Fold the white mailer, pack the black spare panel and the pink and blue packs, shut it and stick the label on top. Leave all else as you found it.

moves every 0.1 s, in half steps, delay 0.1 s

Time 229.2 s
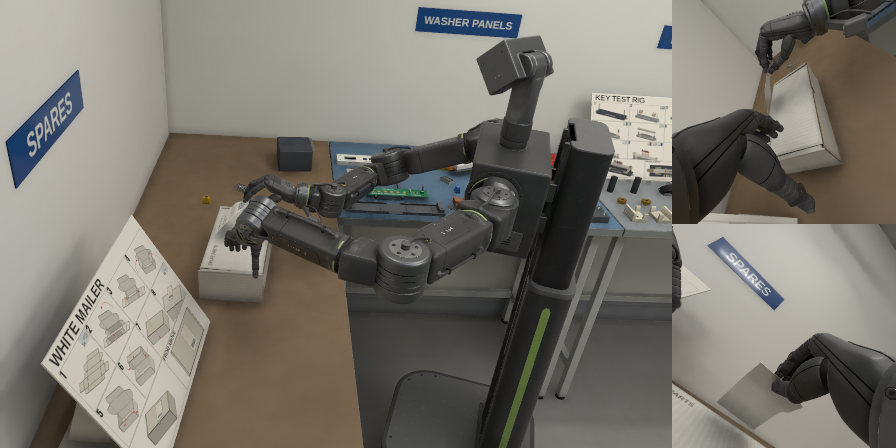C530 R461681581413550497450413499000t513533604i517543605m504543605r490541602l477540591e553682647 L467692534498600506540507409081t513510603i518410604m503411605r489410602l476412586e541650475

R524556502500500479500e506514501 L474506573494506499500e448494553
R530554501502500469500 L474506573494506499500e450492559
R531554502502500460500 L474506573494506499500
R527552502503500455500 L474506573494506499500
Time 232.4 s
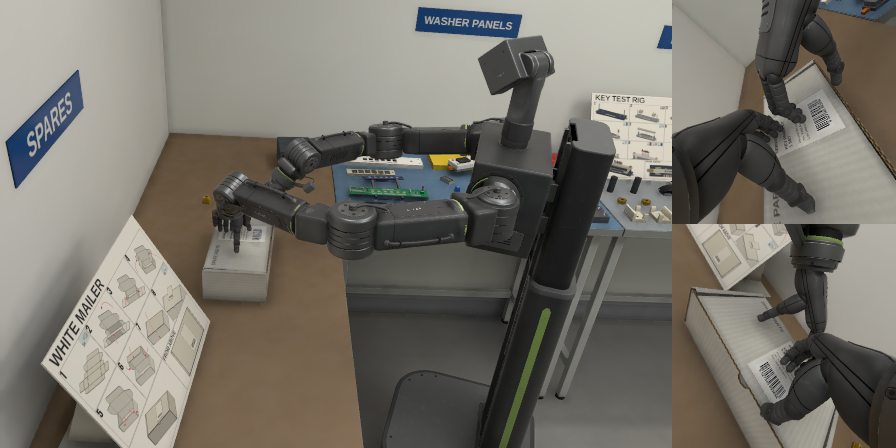C530 R469699584498600499409498458052t513506604i517571605m504569605r489570602l476572592e547663645 L453702570501600498530498405081t513510603i518410604m504410605r489410602l476412586e520653509

hold
R501500503501500498500
Lm498499501
hold
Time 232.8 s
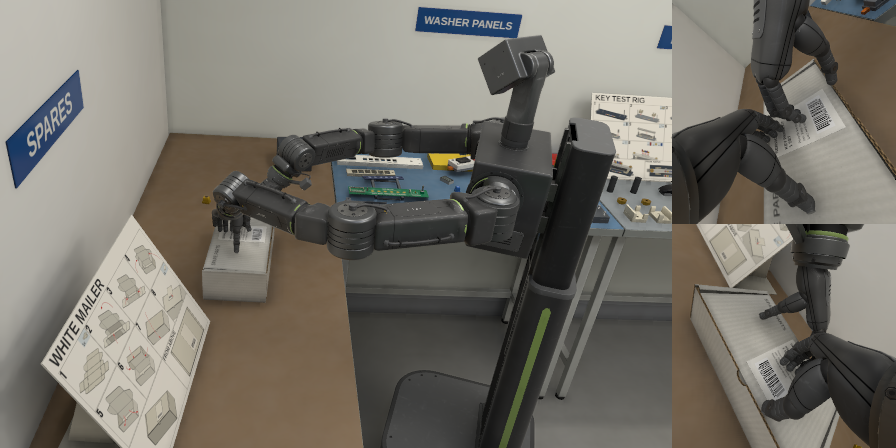C530 R468699585502600501410502456050t513508604i517571606m504570605r489571602l476572592e546660643 L453702570501600498530498405081t513510603i518410604m503409605r489410602l476412586e520653509

Lm498500501
Lm498500500
hold
R499500502
Lm498500501
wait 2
R501508503501498498500
R501516503502498497500e500498493 Lm498501502
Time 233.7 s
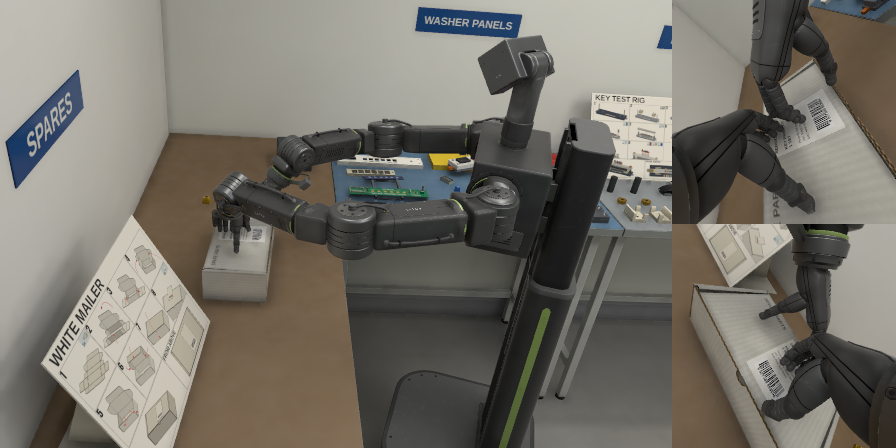C530 R468699584502600501410502456050t513508604i517571606m504570605r489571602l476572592e546660642 L453702570501600498530497405081t513510603i518410604m503409605r489410602l476412586e520653509

R500524504501496494500e499496490
R501522505501496494500e498494492
R510516506e499492506
R523510504
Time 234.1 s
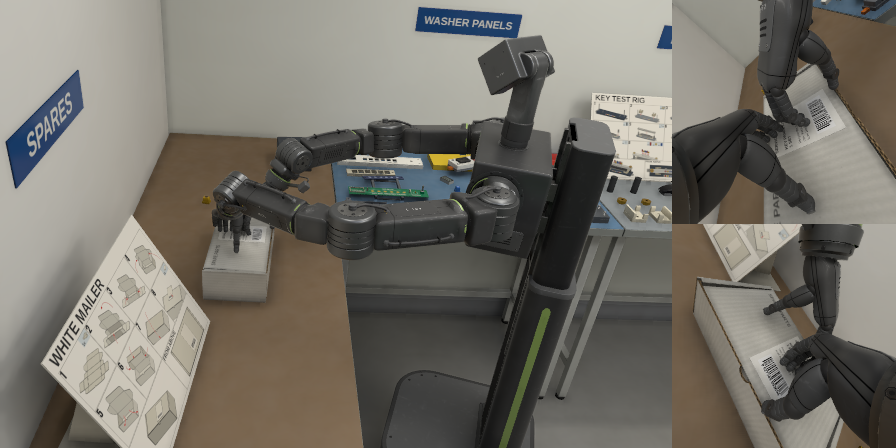C530 R468702585504600502411505455050t513508604i517571606m504570605r489571602l476572592e546659641 L453702570501600498530498405081t513510603i518410604m503410605r489410602l476412586e520653509

R532510505501500498500 Lm499502501
R536510505i501497500
R536510505i501495500m499500501
R535510504502500497500i501494500m499499501
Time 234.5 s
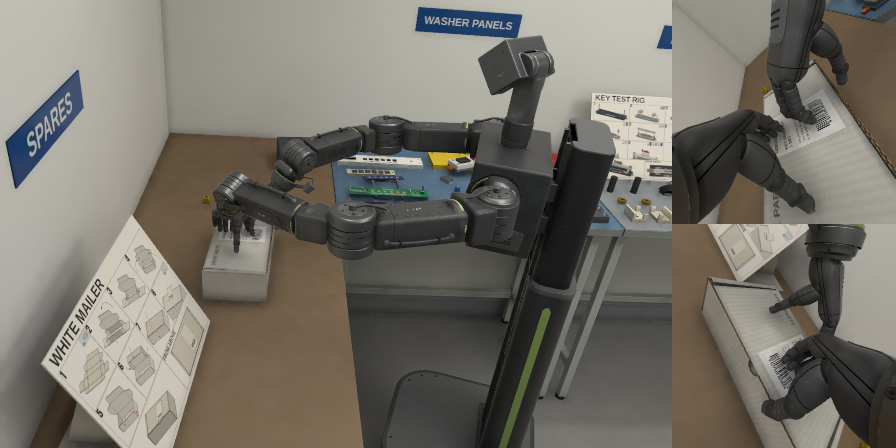C530 R471702585504600502411504454052t513508604i517575605m504571605r489571602l476572592e546658646 L453702570501600498530498405081t513510603i518410604m503410605r489410602l476412586e520653509

R527510502i501494500
Ri500499500 Lm499502501
Ri500501500m501496501
Rm502495501
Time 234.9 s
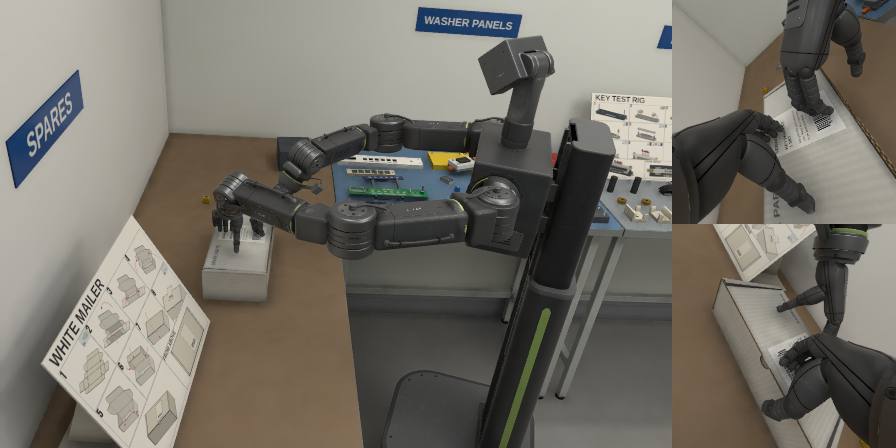C530 R476702585504600502411504454051t513508604i518569605m502574605r489571602l476572592e547659649 L453702570501600498530498405081t513510603i518410604m503410605r489410602l476412586e520653509

hold
Rm502494501 Lm499503501
R503494502 L501496498
R503466502m501494500 L501468498
R512438511 L510440490
R529418530m500501500e508454539 L531418474m500501500e514452464
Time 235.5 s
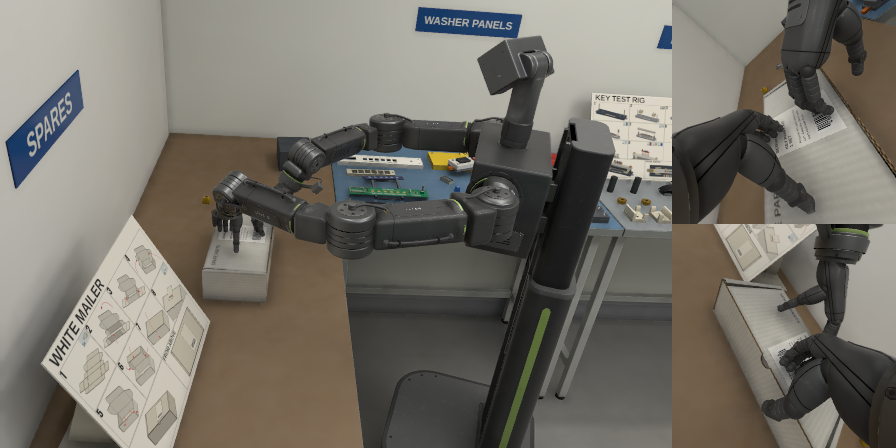C530 R476702585505600503411506454049t513508604i518570605m504568606r489571602l476572592e547658650 L453701570501600497530496405081t513510603i518410604m503411606r489410602l476412586e520652509

R551418555m499503500 L557416450m501498500e529456429
R570426579 L576424428e545462406
R578434593 L587436414
R582440602m500501500e556458615 L591440407m500499499
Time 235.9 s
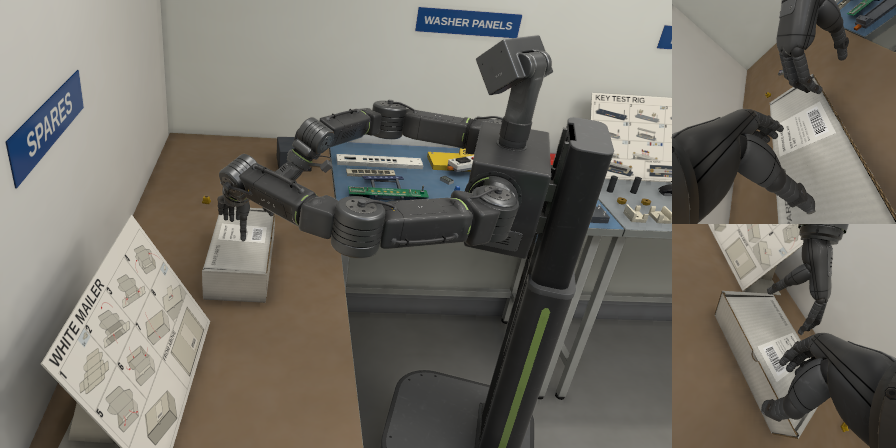C530 R482689592505600503411505454049t513508604i518570605m503570605r489571602l476572592e549651659 L459688563501600496530495405081t513510603i518410604m503411606r489410602l476412586e524645499

R570452587e551458592 L577452422m500500499
R547468555 L551468451
hold
hold
